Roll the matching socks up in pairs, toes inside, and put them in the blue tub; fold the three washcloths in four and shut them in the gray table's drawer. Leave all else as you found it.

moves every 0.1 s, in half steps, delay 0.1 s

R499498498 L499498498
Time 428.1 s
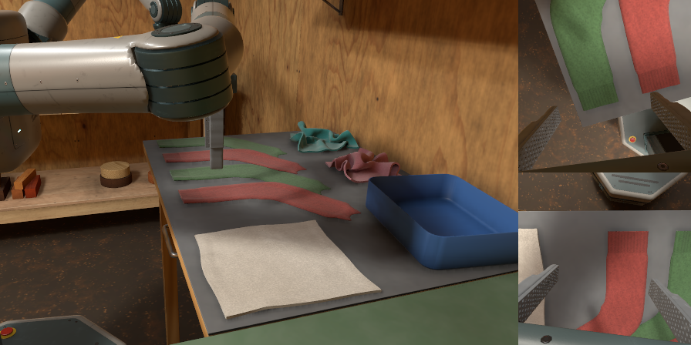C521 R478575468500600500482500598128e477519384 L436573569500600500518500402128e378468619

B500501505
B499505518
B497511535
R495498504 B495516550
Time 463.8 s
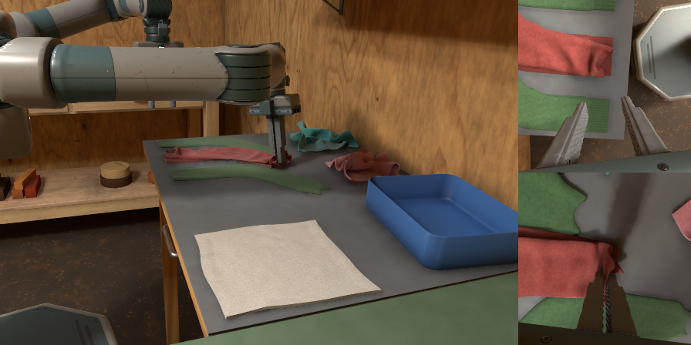C521 R515597530518598488581479446005e491528453 L433570557504600492414499449048e382502631

R493488503478500466500e492480554
R491490504478500466500e490484560
R491490504478500466500
R489492505478500466500e485476567
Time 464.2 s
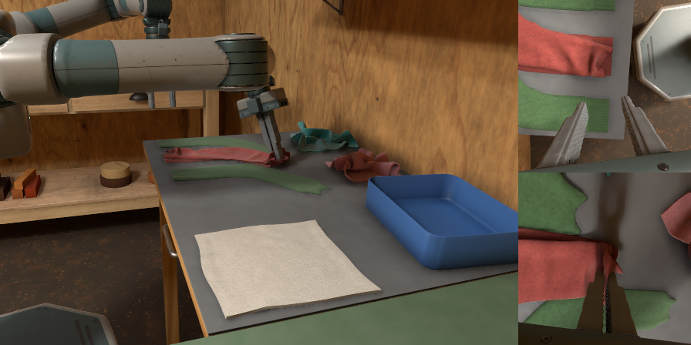C521 R514596531535591477575457450005e490524462 L433570557504600492414499449048e382502631

R489490505478500466500e481462568
R489488505478500466500e476452573
R489490505478500466500e472452577
R489492505478500466500e468462583 L497498499
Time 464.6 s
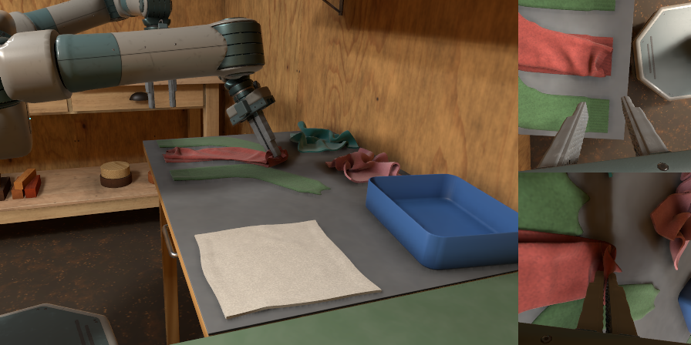C521 R512595532552579466566438457005e486517473 L433570557504600492414499449048e382502631

R491498504478500466500e464470585
R491502504479500468500e464486585
R491504504479500468500
R491506504479500468500
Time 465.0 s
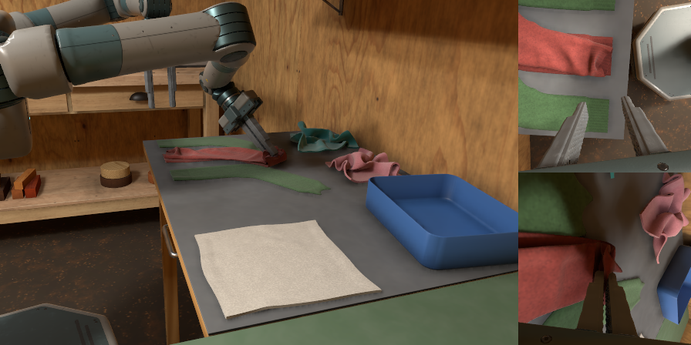C521 R511595532565563457553422465005e481513486 L433570557504600492414499449048e382502631

R490506502485500476500
R494502501
R497498499
hold
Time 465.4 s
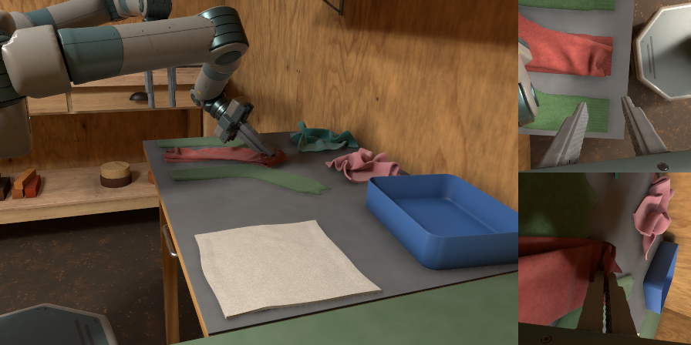C521 R510596533571553453544415471004e478516493 L433570557504600492414499449048e382502631

hold
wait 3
R500500496
hold
R500500496
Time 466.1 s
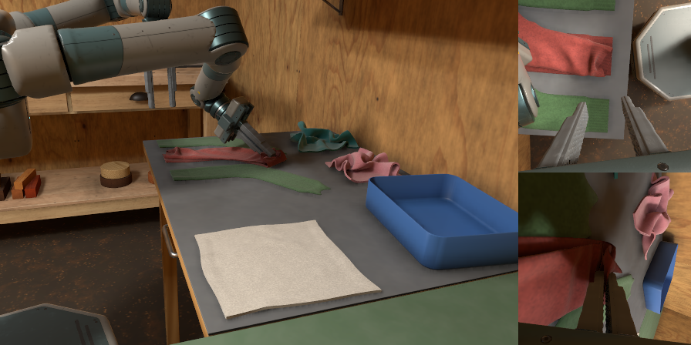C521 R510596533571553453544415471004e478516493 L433570557504600492414499449048e382502631

hold
hold
R499496498500500500510
R497494499500500500515
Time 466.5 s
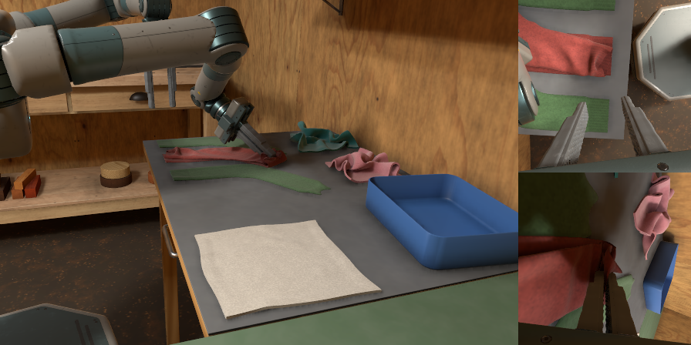C521 R510596533571553453545415471015e478516493 L433570557504600492414499449048e382502631

R496490500
R492488502500500500511
R482484508503500503500e490478511
R472484515505500506507e483464517
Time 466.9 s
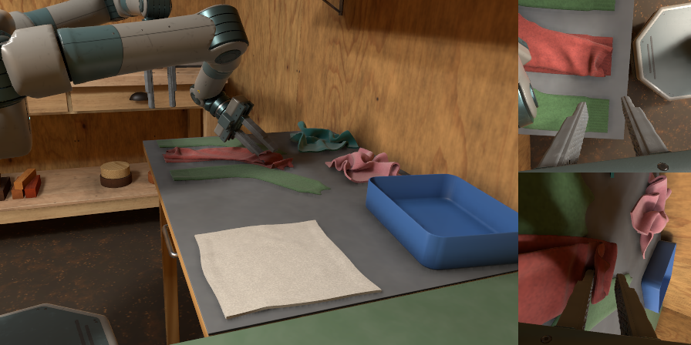C521 R510594533571553453545415471030e478515493 L433570557504600492414499449048e382502631

R471480518509500514500
R474478514513500518500
R485480507517500527500
R494480501521500532506
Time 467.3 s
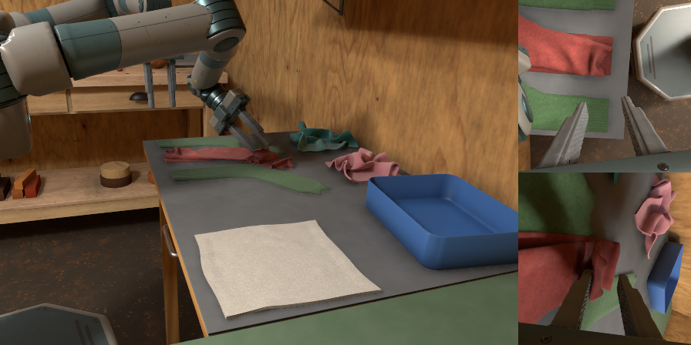C521 R505591536565562457552422466037e477508492 L433570557504600492414499449048e382502631

R501482497524500537500
R502482495525500539500
R506482493527500538500
R506484493526500537506
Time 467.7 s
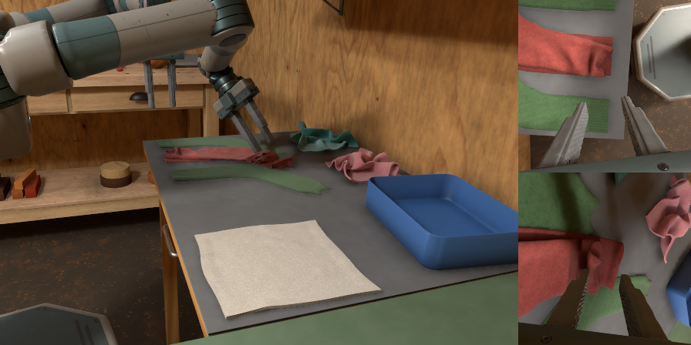C521 R506589536550580467567440456043e482505479 L433570557504600492414499449048e382502631

R508486494526500537500
R508490494526500537500
R506494495527500538500
R506498493527500538500
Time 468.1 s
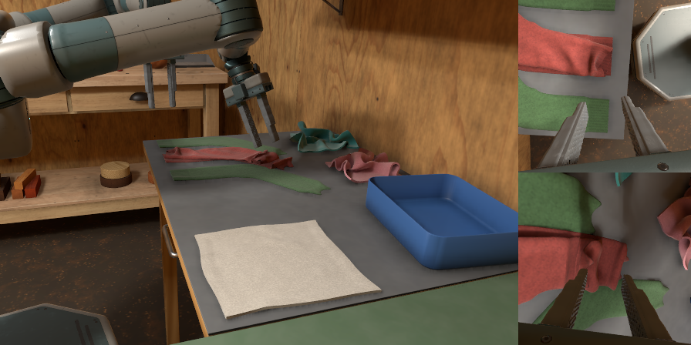C521 R507587535532592479577462449049e486506465 L433570557504600492414499449048e382502631

R504500494525500539500
R506502493525500539500
R506502495525500539500
R508502494526500537504
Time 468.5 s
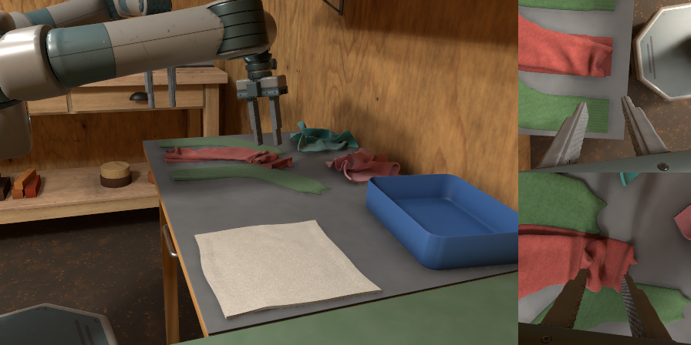C521 R508588534510599493583487446049e489511455 L433570557504600492414499449048e382502631

R506502495526500537500
R506502493526500537500
R507502492527500538500
R508502494527500538500
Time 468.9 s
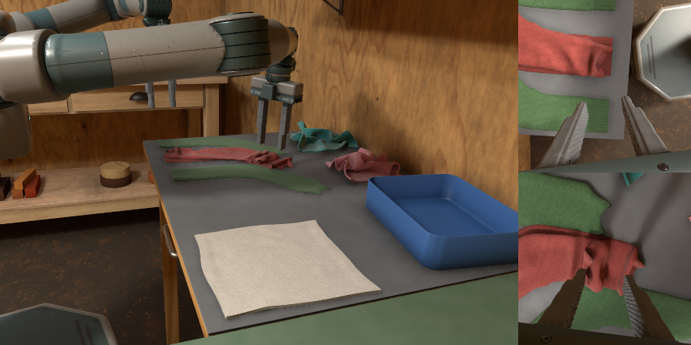C521 R510588533489599507583513446053e491518447 L433570557504600492414499449048e382502631

R510504493525500539500
R509506491524500537503
R509506491526500537500
R509508491525500535500
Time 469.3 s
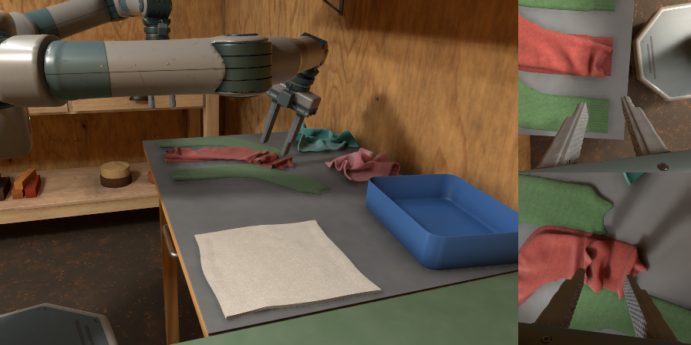C521 R512589532468592521577538449056e492526443 L433570557504600492414499449048e382502631

R507506492518500525500
hold
hold
hold
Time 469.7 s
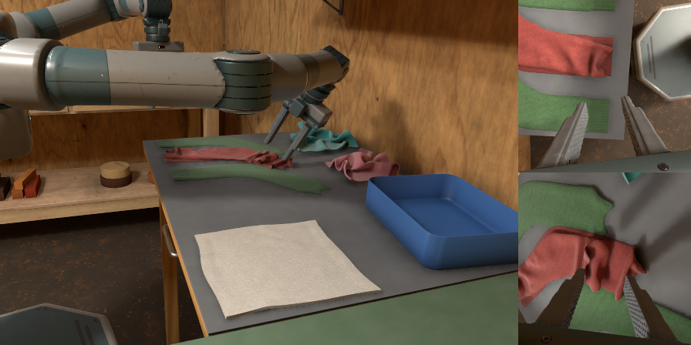C521 R513590531458586528572550453056e492531442 L433570557504600492414499449048e382502631

hold
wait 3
R496496502
hold
hold
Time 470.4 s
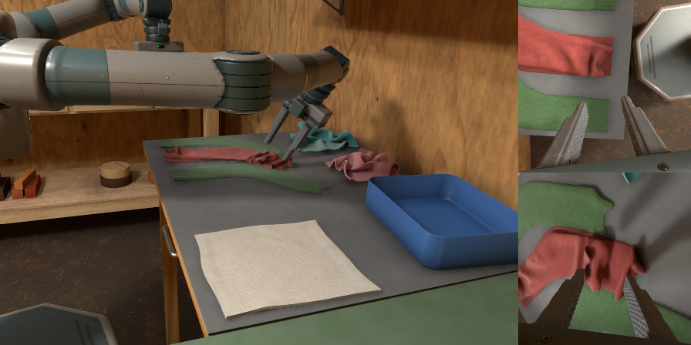C521 R513590531458587528573550453056e492531442 L433570557504600492414499449048e382502631

R496498502
hold
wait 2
R508506498494500492500
R518516496487500482495
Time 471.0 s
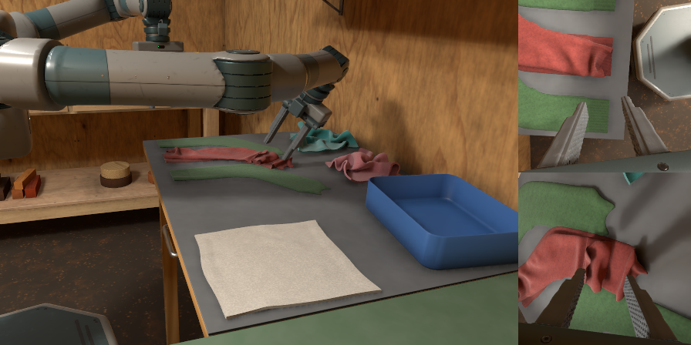C521 R513591531459587527573549452056e492531443 L433570557504600492414499449048e382502631

R523522498481500473500
R523524498479500470500e498474523
R521522497480500467500e499472521
R515522495481500469500
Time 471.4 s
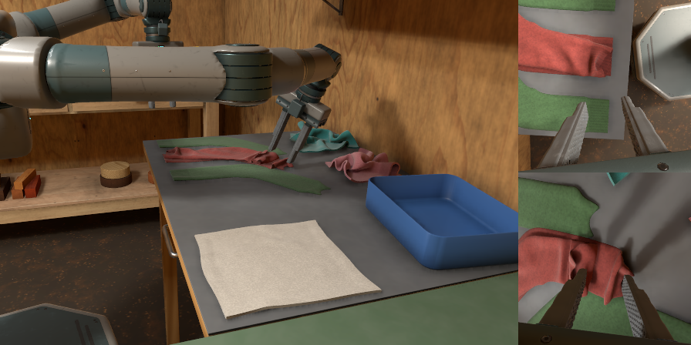C521 R517595531473595518579532448051e492527445 L433570557504600492414499449048e382502631

R509520496484500474500
R505518497487500482497
R500518500491500486500
R498516501493500490500
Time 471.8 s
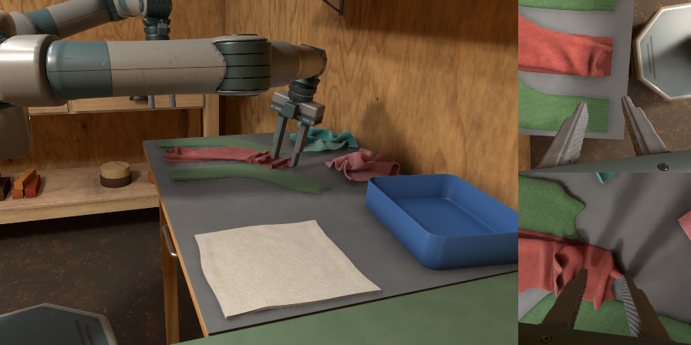C521 R519598530485598510582518446048e491524447 L433570557504600492414499449048e382502631

R496510500497500493500
hold
R497500499
hold
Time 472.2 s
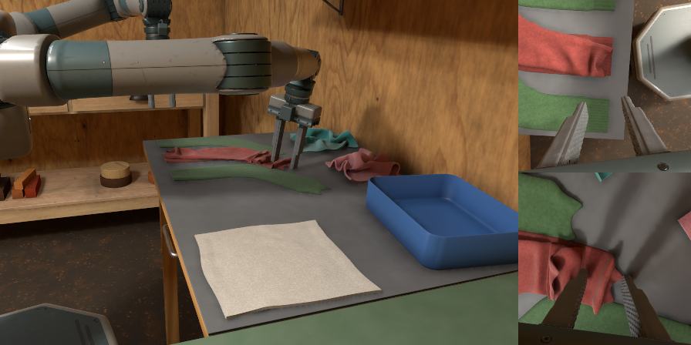C521 R518600531488599508583515446048e491524447 L433570557504600492414499449048e382502631

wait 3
R497500499499500498493
R496500500497500497487
hold
R496500502498500496493
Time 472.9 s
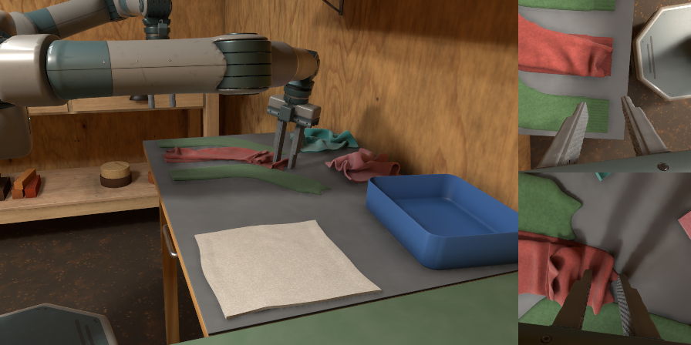C521 R518600531489599507583513446035e491524448 L433570557504600492414499449048e382502631

R496500502
R496500502498500496493
hold
R496500502498500496492
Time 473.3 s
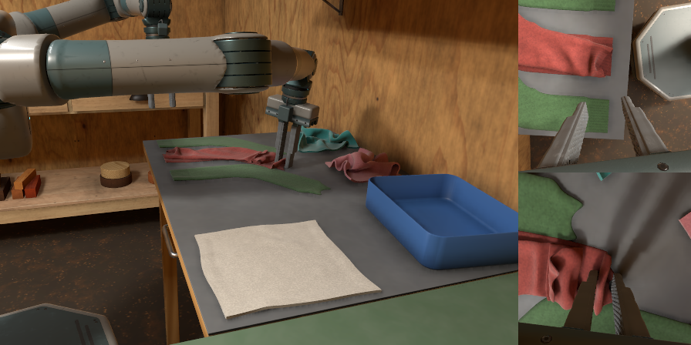C521 R518600531491599506583511446021e491524448 L433570557504600492414499449048e382502631

R496500500
R496500500498500496496
R496500500
R496500500497500497495
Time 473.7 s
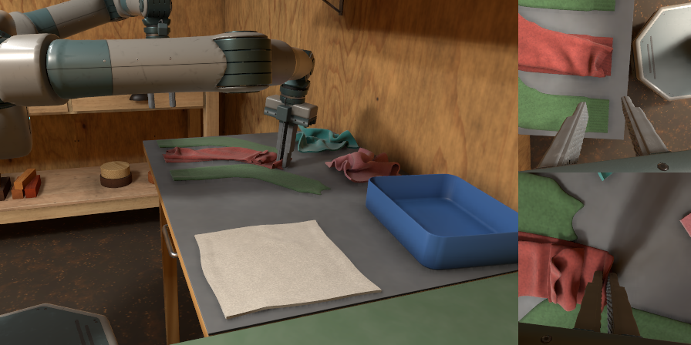C521 R518601531492600506583509446008e491523448 L433570557504600492414499449048e382502631

R496500500
R496500500497500497500
hold
hold
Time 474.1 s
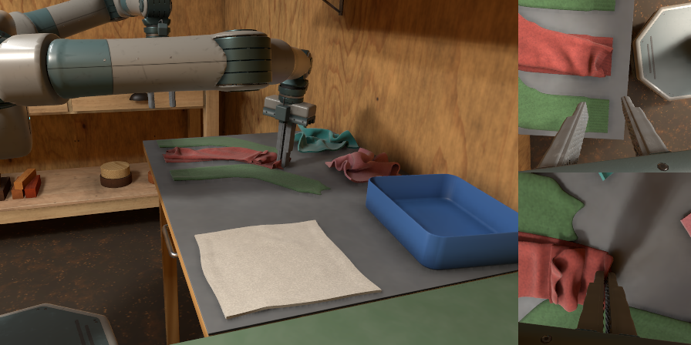C521 R517601531494600504583507445004e491523449 L433570557504600492414499449048e382502631

hold
R496488502493500490500
R495476503487500477500
R491466504480500467500
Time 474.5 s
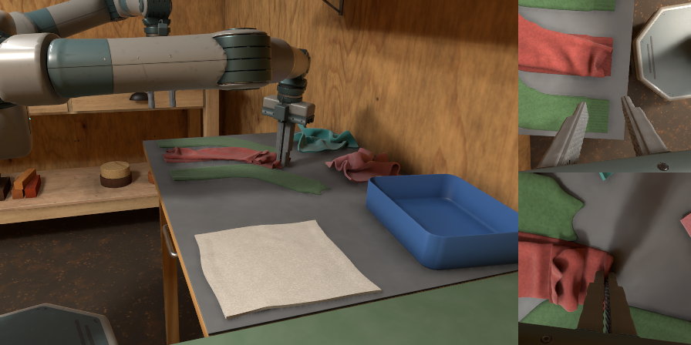C521 R517600531498600501584502445004e491521450 L434570557504600492414499449048e382502631

R487462506477500464500
R484466508477500464500
R481468511477500464500
R478472515477500464500
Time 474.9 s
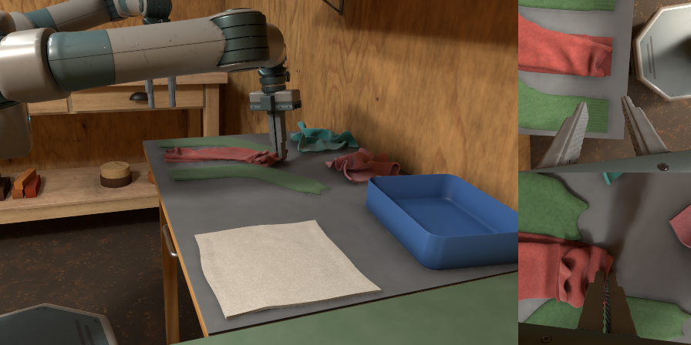C521 R515594533518598489582479446004e489513457 L433570557504600492414499449048e382502631

R473474517477500464500
R471478518476500463500
R471484518476500463500e471472590
R469490519476500463500
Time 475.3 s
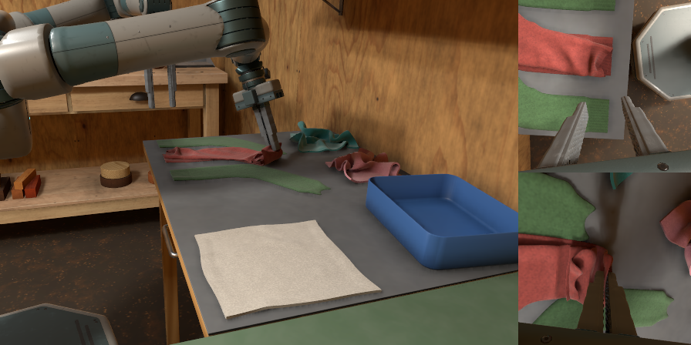C521 R511591535537590476575456451004e486508469 L433570557504600492414499449048e382502631

R467494520477500464500
R465498520477502464500
R467500520475500465500
R469506519475500465500
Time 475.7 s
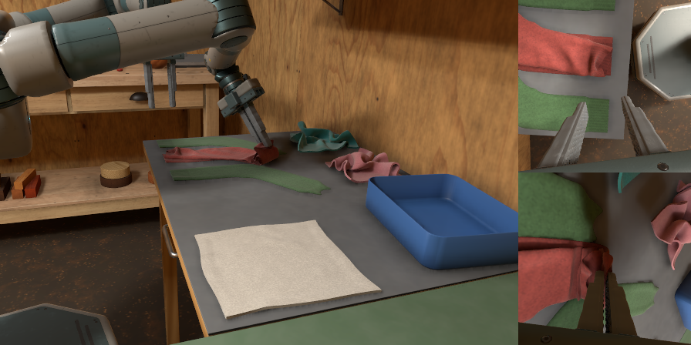C521 R506591539554577465564436458004e480506485 L433570557504600492414499449048e382502631

R470510516475500465500
R470518516477500464500
R472522515478500466500
R480518509484500474500
